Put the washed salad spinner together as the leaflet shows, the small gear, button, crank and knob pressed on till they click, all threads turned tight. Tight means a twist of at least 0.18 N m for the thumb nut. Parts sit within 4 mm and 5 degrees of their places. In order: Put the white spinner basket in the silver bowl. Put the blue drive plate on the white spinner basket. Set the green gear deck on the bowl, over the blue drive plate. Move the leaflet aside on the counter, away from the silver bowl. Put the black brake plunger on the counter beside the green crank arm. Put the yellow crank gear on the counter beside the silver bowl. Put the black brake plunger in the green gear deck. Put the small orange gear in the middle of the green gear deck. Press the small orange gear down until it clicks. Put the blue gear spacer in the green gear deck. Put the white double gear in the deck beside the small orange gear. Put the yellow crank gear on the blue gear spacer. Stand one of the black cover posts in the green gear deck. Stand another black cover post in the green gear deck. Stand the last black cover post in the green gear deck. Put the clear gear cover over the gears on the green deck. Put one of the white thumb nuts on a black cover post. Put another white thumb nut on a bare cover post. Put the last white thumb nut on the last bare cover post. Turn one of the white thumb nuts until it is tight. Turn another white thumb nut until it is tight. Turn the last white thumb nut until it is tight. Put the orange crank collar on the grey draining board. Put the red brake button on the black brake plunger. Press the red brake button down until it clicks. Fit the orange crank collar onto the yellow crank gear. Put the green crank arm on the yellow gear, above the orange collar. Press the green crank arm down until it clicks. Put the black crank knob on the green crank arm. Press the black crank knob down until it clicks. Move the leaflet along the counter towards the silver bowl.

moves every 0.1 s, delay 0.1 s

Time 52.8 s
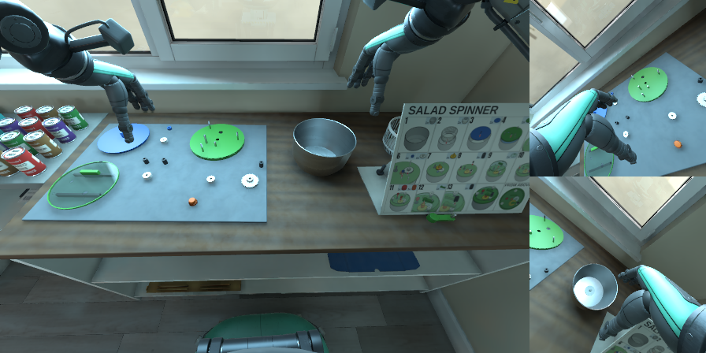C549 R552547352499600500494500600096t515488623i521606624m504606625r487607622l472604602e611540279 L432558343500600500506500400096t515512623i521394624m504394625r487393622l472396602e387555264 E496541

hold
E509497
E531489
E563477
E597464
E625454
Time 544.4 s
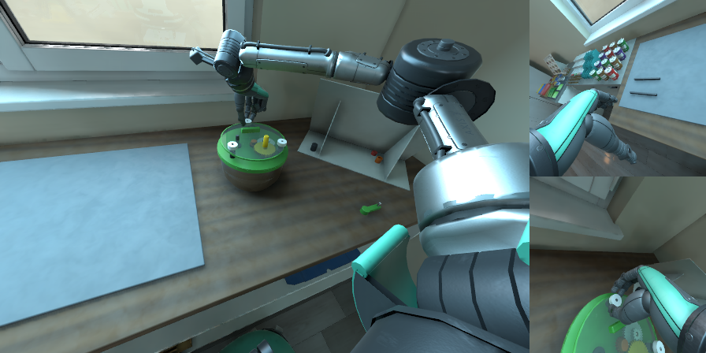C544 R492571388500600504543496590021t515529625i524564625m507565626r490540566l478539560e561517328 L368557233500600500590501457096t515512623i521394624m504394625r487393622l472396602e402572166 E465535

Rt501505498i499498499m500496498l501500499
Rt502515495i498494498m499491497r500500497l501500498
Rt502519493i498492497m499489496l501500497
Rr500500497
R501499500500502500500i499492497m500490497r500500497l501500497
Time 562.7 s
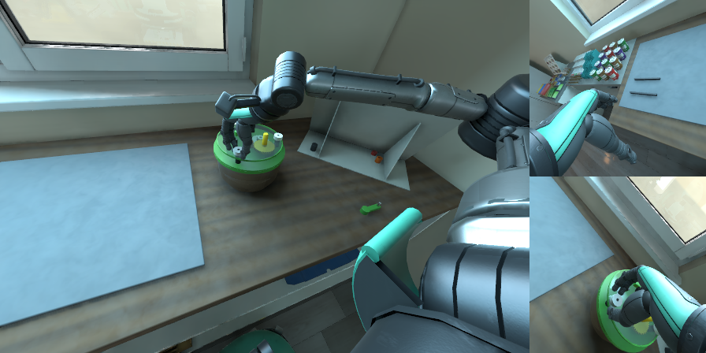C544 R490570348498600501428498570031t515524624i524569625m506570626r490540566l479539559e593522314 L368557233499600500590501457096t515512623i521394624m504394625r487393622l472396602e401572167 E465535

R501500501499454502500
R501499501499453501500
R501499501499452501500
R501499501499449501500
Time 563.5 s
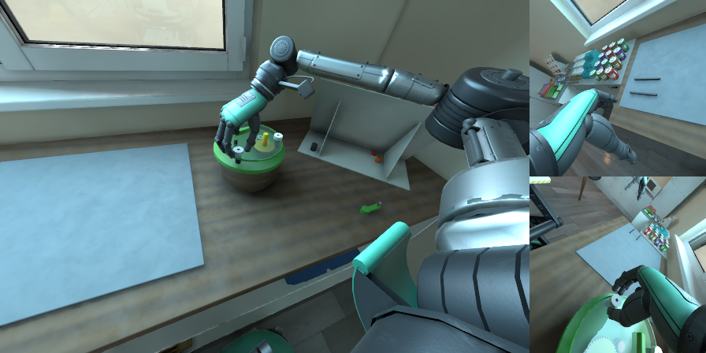C544 R491570348498600498420497440029t515525624i524569625m506568625r490540566l479539559e580521322 L368557233499600500590501457096t515512623i521394624m504394625r487393622l472396602e402572166 E465535

R500501500499455500500t500501500i500495500m500495500
R499501500499469499500t500503499i499499499m500499499
R500501500499486499500t500511497i499496499m500496498r500500498l500500498
Rt500519494i499494498m499494497r500500497
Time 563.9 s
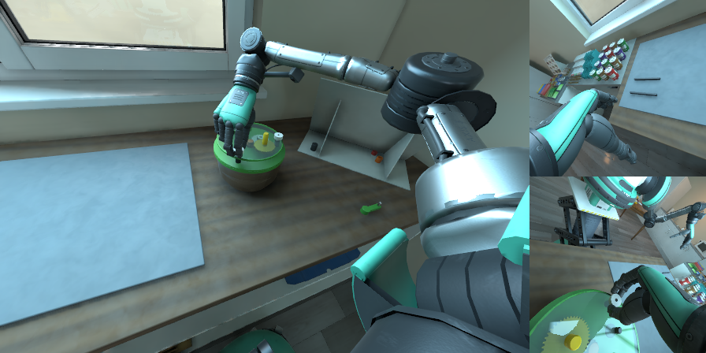C544 R491570348499600496469496405020t516527624i524562625m506563625r490540566l479539559e564520328 L368557233499600500590501457096t515512623i521394624m504394625r487393622l472396602e402572166 E465535

Rt500519494i499493498m499492497l501500497
R500499499500500499500i499492498m500491497r500500497
Rr500500497l501501498
Rl500500498
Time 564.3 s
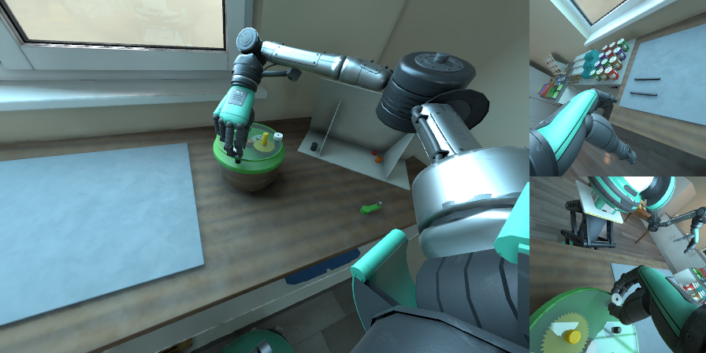C544 R491571348500600496472496404017t516531624i523561625m506563625r490540563l479539556e562520328 L368556233499600500590501457096t515512623i521394624m504394625r487393622l472396602e401572166 E465535

R500500499500505500500r500500497l500500498
R499500499500520500500l500500498e517498496
R499500499500535500500
R500500499501547500500r500501497l500501498
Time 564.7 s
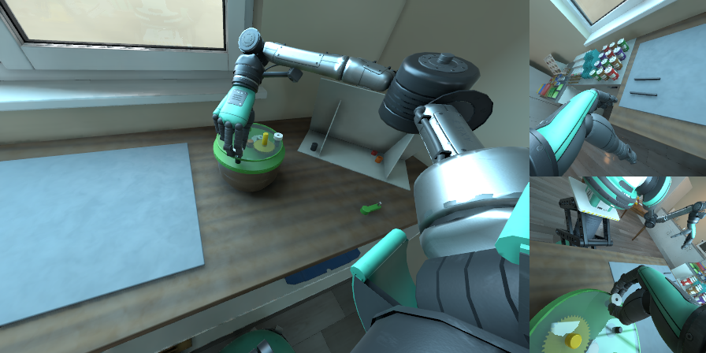C544 R491571348500600496461496408016t516530624i523560625m507563625r490540560l479540554e565520328 L368557233500600500590501457096t515512623i521394624m504394625r487393622l472396602e402572166 E465535

R500500499501553500500e550503481
R499500499500556500500
R498501499500555501500r500501499l500501499
R498501499501552501500
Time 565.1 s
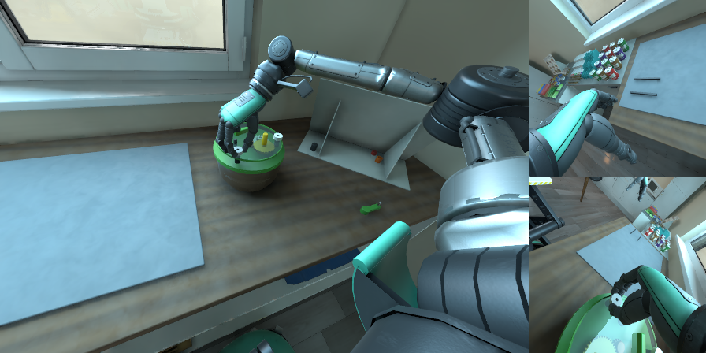C544 R491571348499600497410498456016t515530624i523560625m507563625r490541557l478541552e583521321 L368557233500600500590501457096t515512623i521394624m504394625r487393622l472396602e401572167 E465535

R498500499501550501500
R498501500500548500500r500501499e516502487
R498501500500547500500
R498500500500547499500
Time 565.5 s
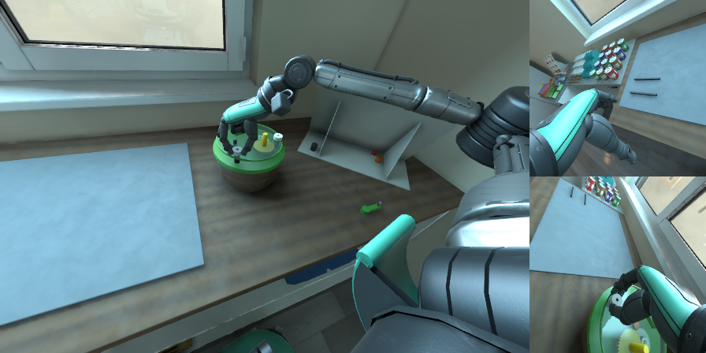C544 R490571348496600499404497527016t514530624i523560625m507563625r490542557l478542551e594524313 L368557233499600500590501457096t515512623i521394624m504394625r487393622l472396602e401572167 E465535

R499501501501548499500
R499500501501550499500t504518495m499490496r499501500
R499500501501553499500
R499500502501556499500
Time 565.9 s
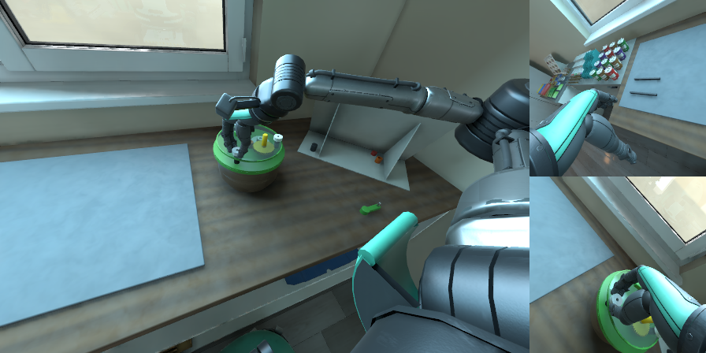C544 R489571348496600501442497581016t514531624i523560625m507564625r490542556l478542551e591522316 L368557233499600500590501457096t515512623i521394624m504394625r487393622l472396602e402572167 E465535

R499500502501557499500e445474522
R499500502500557498500e439472518
R499500502500557498500
R500499502500554498500t502511497i499496499m500494498e445486509
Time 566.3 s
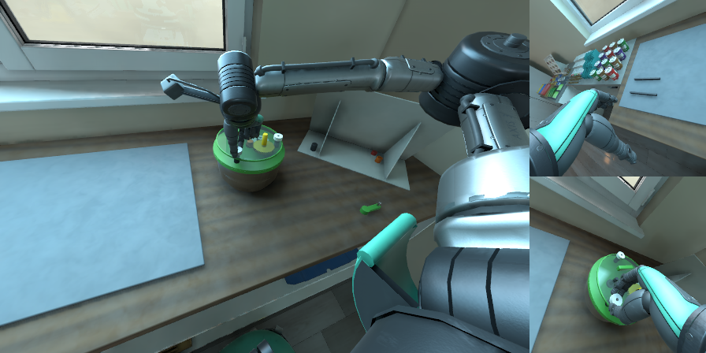C544 R489571349498600503517497599016t515531624i523560625m506563625r489543556l478542551e571512324 L368557233499600500590501457096t515512623i521394624m504394625r487393622l472396602e401572167 E465535

R500500501500548498500t500502500i500499500m500499500e452485503
R500499501500537498500t500499500i500501500m500501500
R500499500500520498500t500499500i500501500m500501500
Rt501498500i500502500m500501500
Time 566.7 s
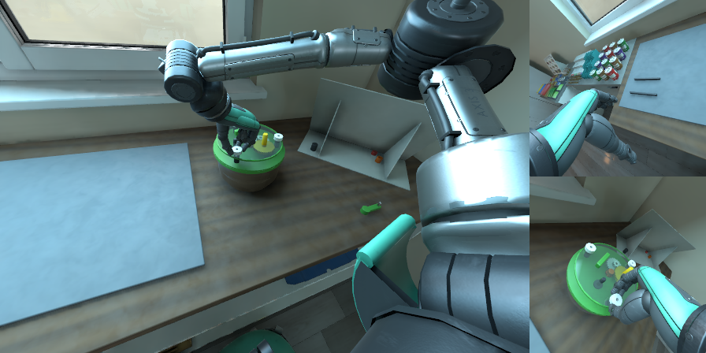C544 R489571349501600504575497567019t514529624i524561625m507565626r489543556l478542551e553506326 L368557233499600500590501457096t515512623i521394624m504394625r487393622l472396602e402572166 E465535

Rt501497500i500503500m500502500
Rt501495500i500507500m500505500r500499502l500499502
Rt500496500r501497504l501498503
Ri500505500m500502500r500498506l501498506
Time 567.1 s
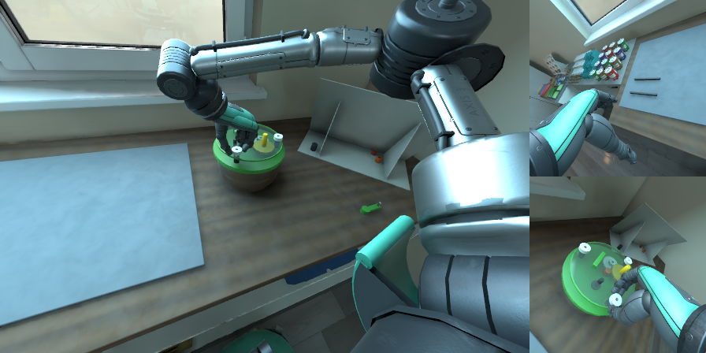C544 R489571349502600503578496562025t515526624i524565625m507568625r490543556l478541552e551507326 L368557233499600500590501457096t515512623i521394624m504394625r487393622l472396602e402572166 E465535

R500500500500498500500r500499503l500500504
R500499500500486500500r500500502l500500503e511496498
R501498500500471500500r500500502l500500502
R501498500500457501500
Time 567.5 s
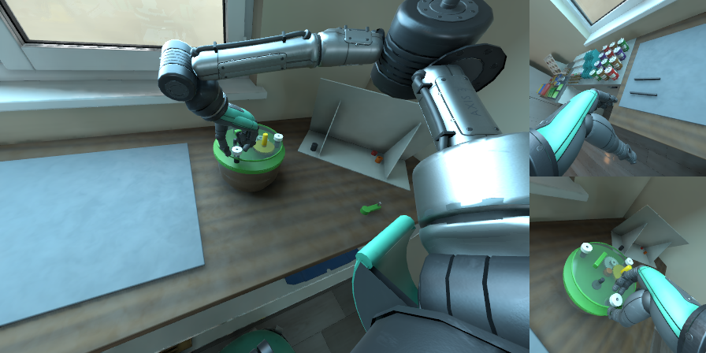C544 R489571349502600503573496568031t515524624i524569625m507570625r490540562l478540557e553506326 L368557233500600500590501457096t515512623i521394624m504394625r487393622l472396602e402572166 E465535

R501499499500448501500r500500502e550507492
R500499498500444501500r500500502l501500501
R500500498500444500500r500500502
R501500498500444500500r500500502e557525481
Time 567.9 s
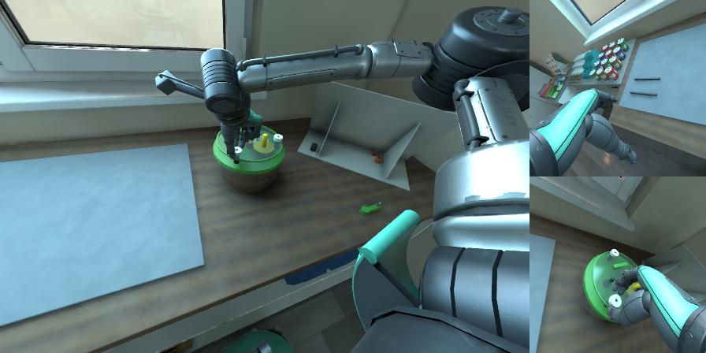C544 R489571349499600503513497599031t515524624i524569625m507570625r490540564l478540558e571509323 L368557233500600500590501457096t515512623i521394624m504394625r487393622l472396602e402572167 E465535

R501499499500444501500
R501499499499446501500
R501500500499449501500
R501500500500451502500
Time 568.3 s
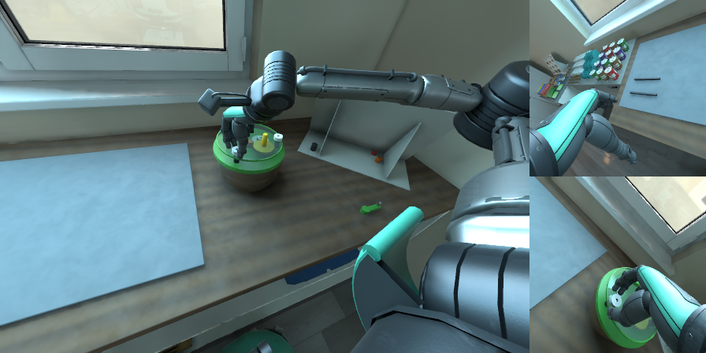C544 R489570348498600502439498579031t515524624i524569625m507570625r490540566l479540559e590519316 L368557233500600500590501457096t515512623i521394624m504394625r487393622l472396602e401572167 E465535

R501499501500454502500
R501499501499455501500
R501499501499453501500
R501499501499451501500
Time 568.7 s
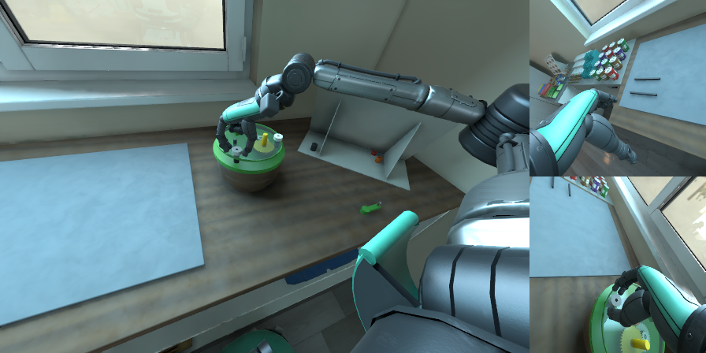C544 R490570348497600500403497524031t515524624i524569625m507570625r490540566l479540559e594523314 L368557233499600500590501457096t515512623i521394624m504394625r487393622l472396602e401572167 E465535

R501499501499449501500
R500499500499446500500t500502500i500499500m500498500
R500499500499444500500t500505500i500494500m500495500
R500499501499444500500t500505500i500491500m500495500
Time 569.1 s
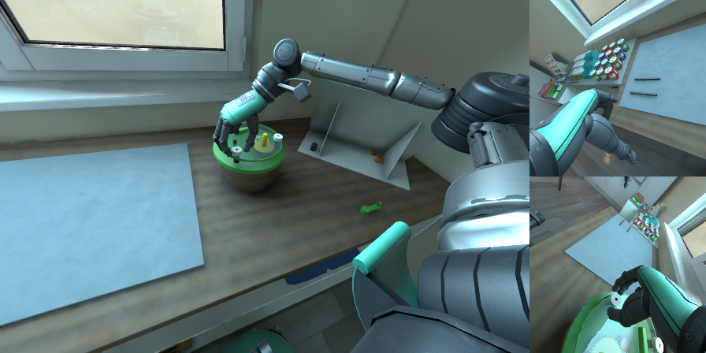C544 R490570349498600498411497454031t515524624i524569625m507569625r490540566l479540559e583522321 L368557233499600500590501457096t515512623i521394624m504394625r487393622l472396602e401572166 E465535

R500500501499449500500t500505500i500496500m500495500
R500501500499456499500t500504500i500496500m500495500
R500500500499472499500t500502499i500499499m500499499e469496507
R500500500499488499500t500510497i499494498m500496498r500500498l500500499
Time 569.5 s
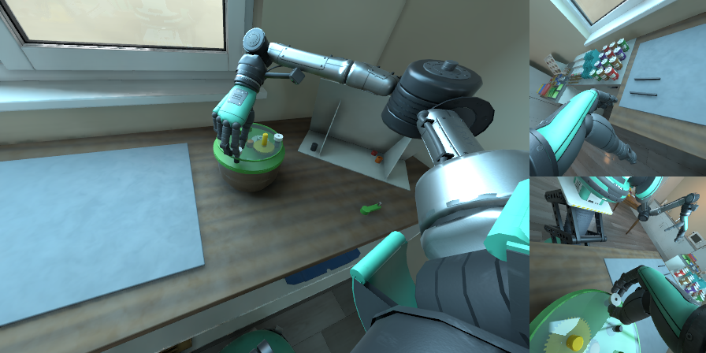C544 R490570349499600497464497407021t515528625i524564625m506564626r490540566l479540559e564522328 L368557233499600500590501457096t515512623i521394624m504394625r487393622l472396602e402572166 E465535

Rt501517495i499492498m499494497r500500497l500500497
Rt501514496i499493498m500495498
Ri499492498m500494498r500500497
Rr500500497l501501498
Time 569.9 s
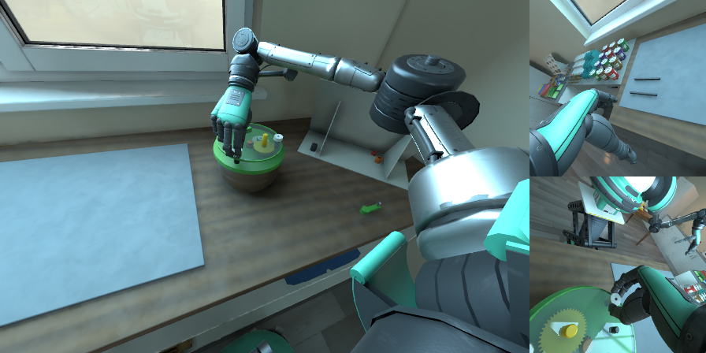C544 R490571349500600496474496403018t515530624i524563625m506563625r490540563l479540556e560522329 L368557233499600500590501457096t515512623i521394624m504394625r487393622l472396602e402572166 E465535

R500500499500506500500l501501498
R500500499500520500500r500500497l501501498
R500500499500535500500l500500498
R500500499501547500500t502514496r500501497l500500498
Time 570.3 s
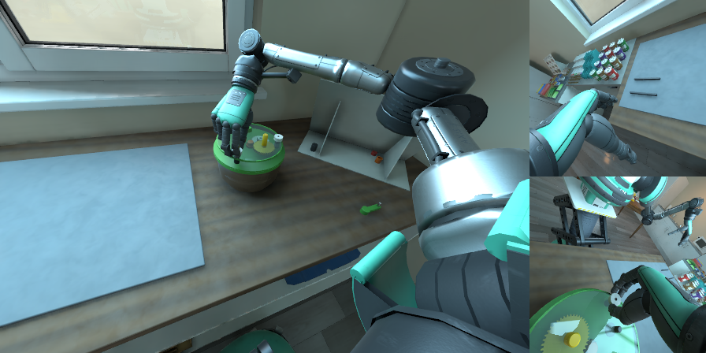C544 R490571349500600496457496410018t515530624i524562625m507563625r490540560l479541554e564522328 L368557233500600500590501457096t515512623i521394624m504394625r487393622l472396602e402572166 E465535

R499500499501553500500t502516495i498492497l500500498e549502482
R499501499500556500500t502518494i498491497m499493497r500501498l500501498
R498501499500556501500t502519494i498490497r500501498
R498500499500553501500t503519494
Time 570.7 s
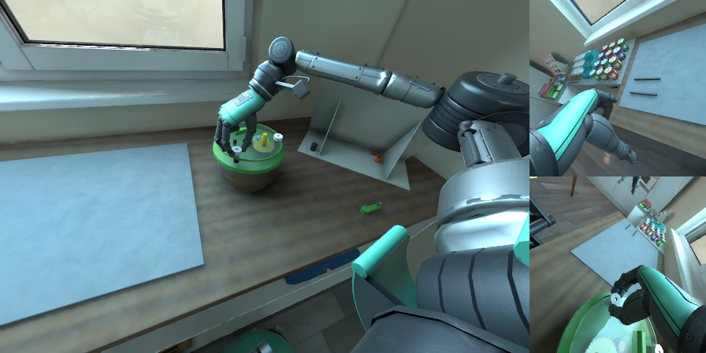C544 R490571349498600497407498464018t514530624i524562625m506562624r490541557l478541552e582523322 L368557233499600500590501457096t515512623i521394624m504394625r487393622l472396602e401572167 E465535

R498500499500550501500r499501499e525502483
R498501499500548500500
R497500499501547500500
R498501500501547500500
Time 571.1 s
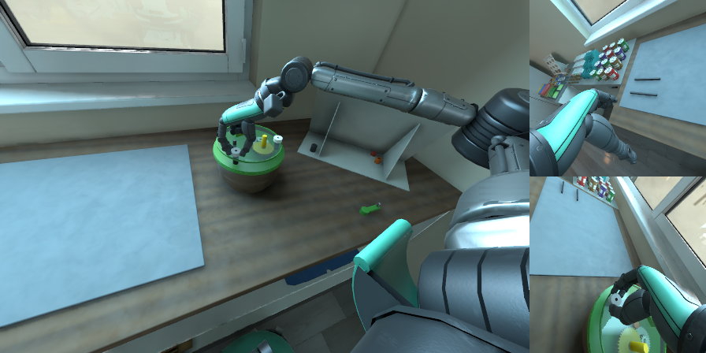C544 R489571349496600499406497533017t514530624i524562625m506562624r490542556l478542551e593525315 L368557233499600500590501457096t515512623i521394624m504394625r487393622l472396602e402572167 E465535

R498501500501549500500e490490506 Le499500500
R498500501501551499500
R498500501501553499500
R498500502501555499500e455477522
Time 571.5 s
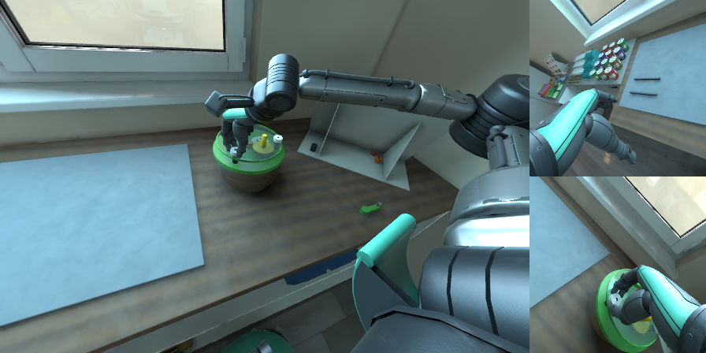C544 R488571349496600502449497586017t513530624i524562625m506563624r490542556l478542551e590522316 L368557233499600500590501457096t515512623i521394624m504394625r487393622l472396602e402572166 E465535

R498500502501557499500
R499500502501557498500e439478519
R499500502500557498500
R499500502500554498500t503512497i499494498m500496499r500501500e443487509
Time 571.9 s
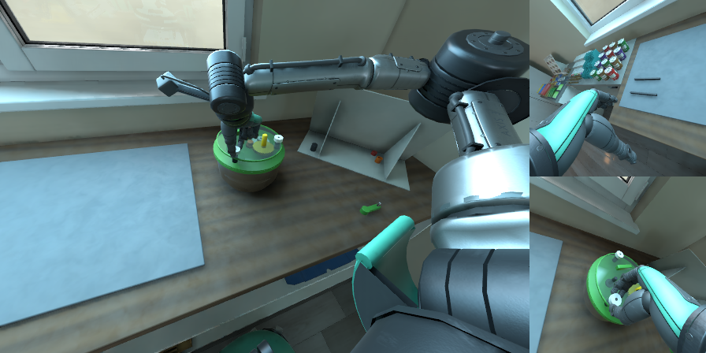C544 R488571350498600504526497596017t514530624i524562625m506563625r490542556l478542551e571513324 L368557233499600500590501457096t515512623i521394624m504394625r487393622l472396602e402572166 E465535

R499500501500548498500t500502500i500499500m500499500r500501500e452482502
R500499501500537498500t500499500i500501500m500501500r500499500e463480497
R500499501500520499500t500498500i500502500m500501500r500499500
R501500500500507499500t501498500i500502500m500502500
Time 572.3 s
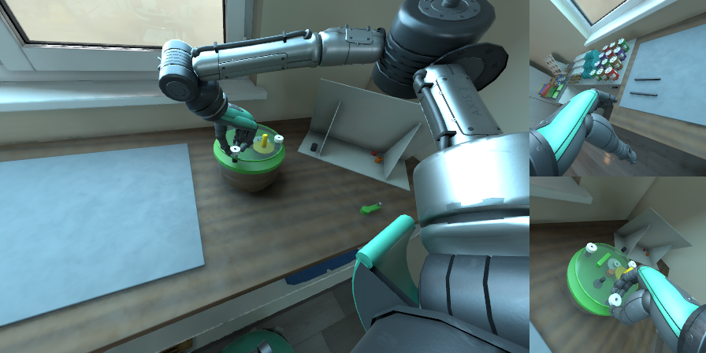C544 R488571350501600504577497564021t512528624i524563625m506564625r490542556l478542551e552506326 L368557233499600500590501457096t515512623i521394624m504394625r487393622l472396602e402572166 E465535

Rt501498500i500503500m500502500
Rt501496500i500504500m500504500
hold
Rt501499500i500503500r500500502l500499501
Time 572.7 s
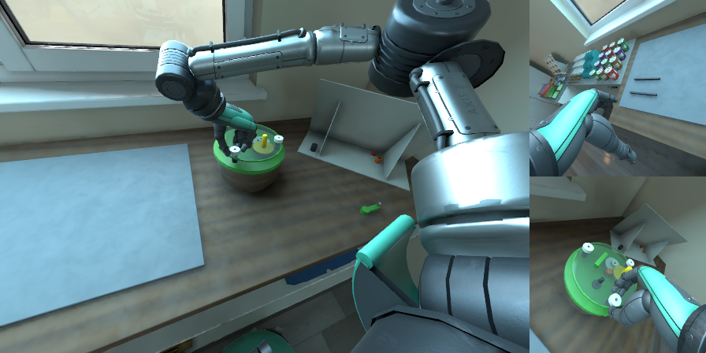C544 R488571350502600504578496562027t514525624i524566625m506567625r490541556l478542551e550506326 L368557233499600500590501457096t515512623i521394624m504394625r487393622l472396602e402572166 E465535

R500499500500497500500t501500500i500502500m500501500r500499504
R500499500500484500500i500502500l501498505
R500498499500469500500m501501500r500499506l501499503e526495496
R500498498500455500500
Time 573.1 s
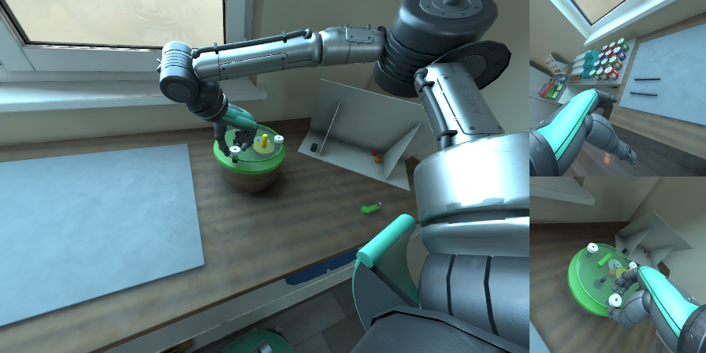C544 R488571350501600504568496573030t514524624i524569625m506569625r490540560l478540554e552506326 L368557233500600500590501457096t515512623i521394624m504394625r487393622l472396602e402572166 E465535

R500499498499447500500r500500504l500500502
R500500498499444501500r500500502e556513489
R501500499500444501500r500500502
R500500499500443501500l500500502
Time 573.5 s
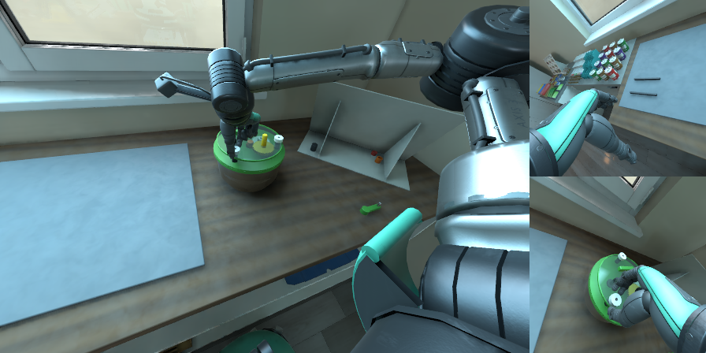C544 R488571349499600503500497600031t514524624i524570625m507570625r490540565l478539557e570507323 L368557233500600500590501457096t515512623i521394624m504394625r487393622l472396602e402572166 E465535

R501500499500443501500
R501500499500447501500
R501500500500451501500l501500501e525517486
R501500500499453501500
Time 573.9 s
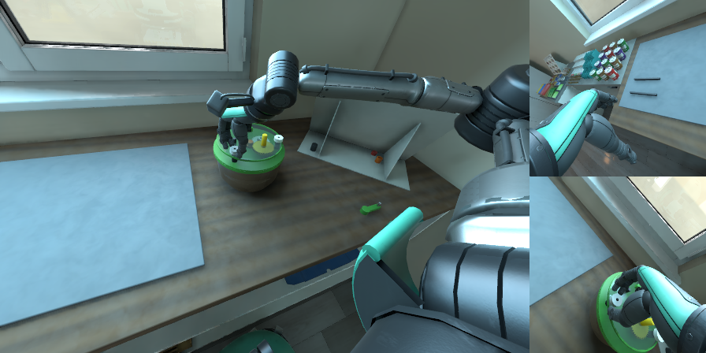C544 R488571349498600502430497572031t514524624i524570625m507570625r490540566l478539558e590519316 L368557233499600500590501457096t515512623i521394624m504394625r487393622l472396602e401572166 E465535

R501499501499454501500
R501499501499454501500l500500501e498509505
R501499502499452501500e488510511 Le500499500
R501500501499451501500
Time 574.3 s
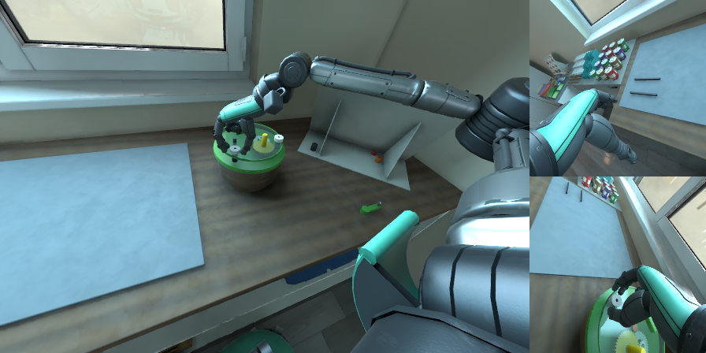C544 R488570349497600500401497513031t514524624i524570625m507570625r490540566l479539559e592522315 L368557233499600500590501457096t515512623i521394624m504394625r487393622l472396602e401572166 E465535

R501500501499448501500
R501499501499445500500t501501500i500499500m500499500
R500499501498443500500t501504500i500495500m500495500
R500499500498443500500
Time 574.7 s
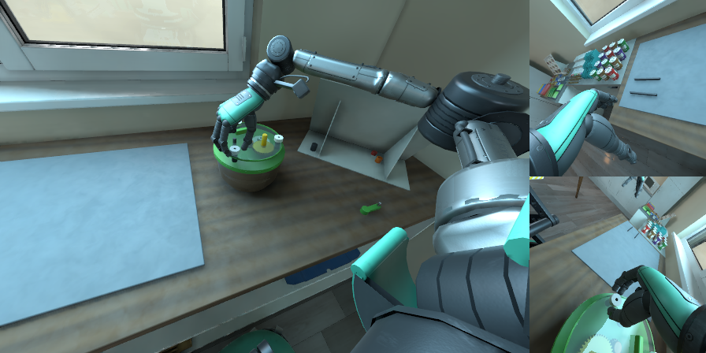C544 R489570349498600498419497442030t515524624i524569625m507569625r490540566l479539560e581523322 L368557233499600500590501457096t515512623i521394624m504394625r487393622l472396602e401571166 E465535

R500500500499448500500t500504500i500495500m500495500e449498516
R500501500499456499500t500504500i500495500m500495500
R500501500499472499500m500495500
R500501500500488499500t500502500i499499500m500499500
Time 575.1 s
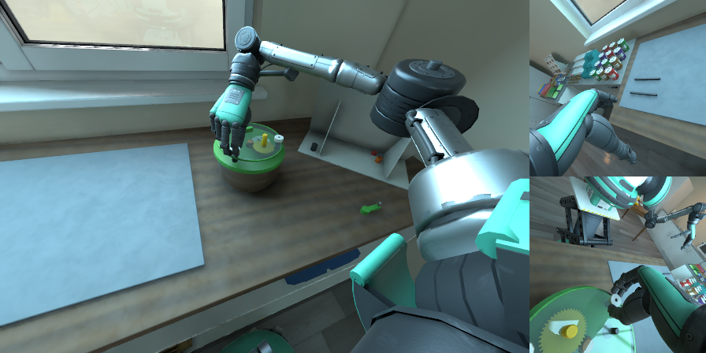C544 R489571349500600496474496404020t516528624i524563625m507563625r490540566l479539560e562523329 L368557233499600500590501457096t515512623i521394624m504394625r487393622l472396602e402571166 E465535

Rt499510497i499497499m499497498r500501498l500500498
R500500500500500499500t500517495i499494498m499494497r500500497
Rt500519494i499493497m499492496l501500497
R500500499t500519494i499491497m500490496r500500497
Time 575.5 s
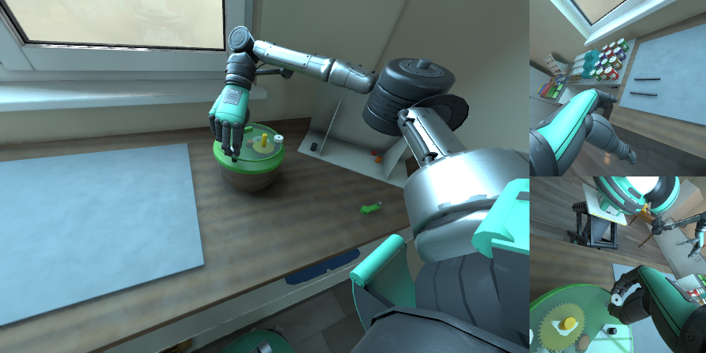C544 R489571349501600496478496402017t517531624i524561625m506563625r490540564l478539558e558523329 L368557233499600500590501457096t515512623i521394624m504394625r487393622l472396602e401572166 E465535

Rm500489496r500500497l501501498
Rl501501498
R500500500500506500500i498493498r500500497l500500498
R500500500500520500500t499519494m500490496l500500498
R500500499500536500500e535498492
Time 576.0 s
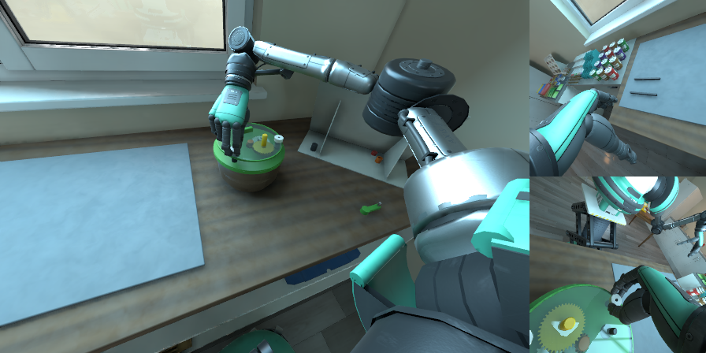C544 R489571349501600496476496403016t516531624i524560625m506563625r490540560l479540555e559523329 L368557233499600500590501457096t515512623i521394624m504394625r487393622l472396602e402572166 E465535

R500501499500548500500r500501498l500501498
R499501499500554500500
R499501500500557500500
R499501500501556501500t502519494r500501498l500501498e546502477
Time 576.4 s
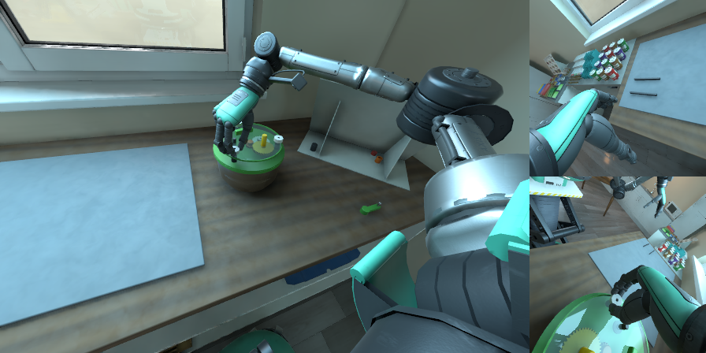C544 R489571349499600496424497435016t514531624i523560625m507563625r490541558l478541553e575524325 L368557233499600500590501457096t515512623i521394624m504394625r487393622l472396602e401572166 E465535

R498501500501553501500
R498501500500550501500
R498501500500548500500r499502499
R499501501500547500500
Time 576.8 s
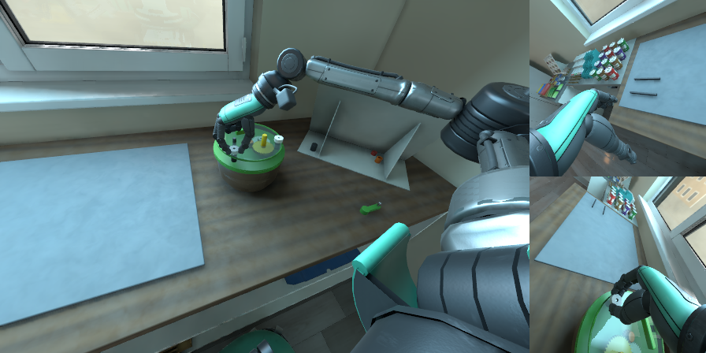C544 R488571349497600499400497506016t514531624i523560625m507563625r490542556l478542551e591525317 L368557233500600500590501457096t515512623i521394624m504394625r487393622l472396602e401572167 E465535

R499501501500547500500
R499501501500548500500e492492505
R499501501501550499500
R499501502501554499500e468479517
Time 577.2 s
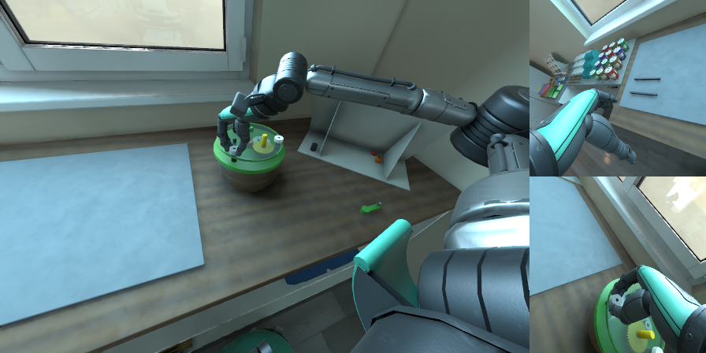C544 R487571349496600501425497566016t514531624i523560625m507563625r490543556l478542551e592524316 L368557233499600500590501457096t515512623i521394624m504394625r487393622l472396602e402572166 E465535

R499501502500557499500
R499500502500558499500
R500500502500558498500e441481519
R500500502500557498500
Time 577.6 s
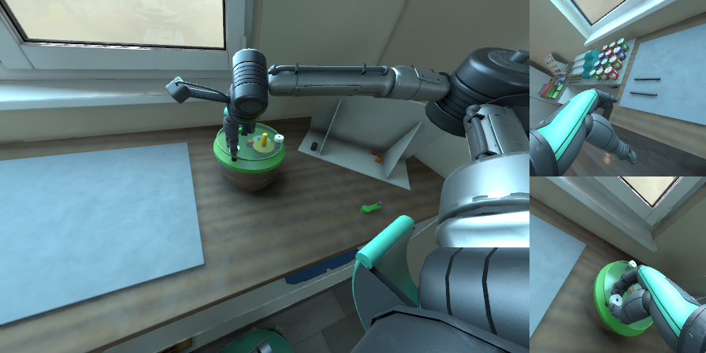C544 R487570350497600503494497600016t514531624i523560625m507563625r490543556l478542551e577516323 L368556233499600500590501457096t515512623i521394624m504394625r487393622l472396602e402571166 E465535

R500500501500555498500t502512496i500496498m499492497e443483508
R500500501500549498500t500503500i500499500m500498500e449479501
R500500500500539498500t500499500i500501500m500501500e460477496
R500500500500522499500t500499500i499502500m500501500
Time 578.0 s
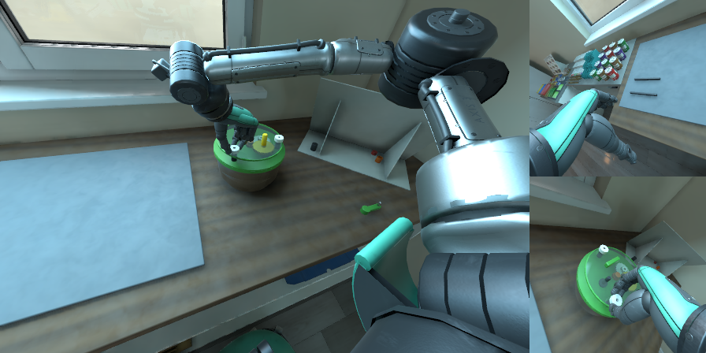C544 R487571350500600504564497577017t514530624i523560625m506564625r490543556l478542551e555508326 L368556233499600500590501457096t515512623i521394624m504394625r487393622l472396602e401571166 E465535

R500500499t501498500i500502500m500502500
Rt501497500i500503500m500502500
Rt501495500i500507500m500505499r500499502l500499501
Ri500507500m500504499r501496503l501497503
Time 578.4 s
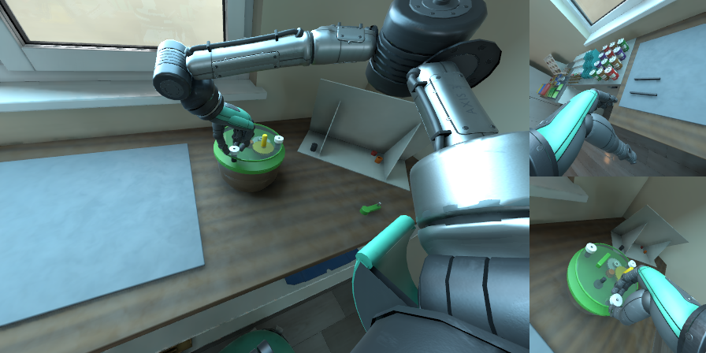C544 R487571351502600504578496563022t514528624i523562625m507567626r490543556l478542551e549506326 L368557233499600500590501457096t515512623i521394624m504394625r487393622l472396602e402572166 E465535

R500499500500501500500m500502500r500499505l500499504
R500499500500492500500r500499504l501499503
R500499499499477500500r500500507l501500506
R501498499499461500500r500499505e533498496
